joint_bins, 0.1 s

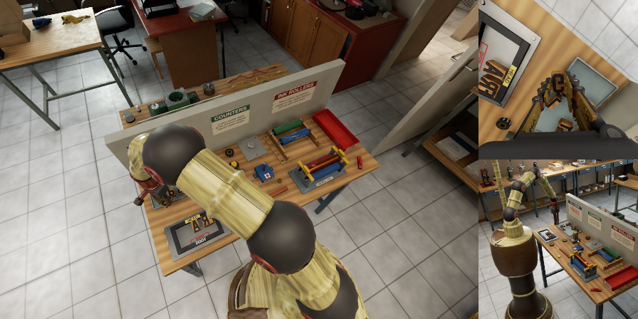R joints -50 39 26 81 0 33 82, 435 489 79, 0 1 -100, 53 85 1, 28. Torso joints 383. Base. Camera 47 194 999, 53 -5 -85, -9 -100 1

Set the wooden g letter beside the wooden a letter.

125 118 134 141 129 119 99 43 128 128 128 128
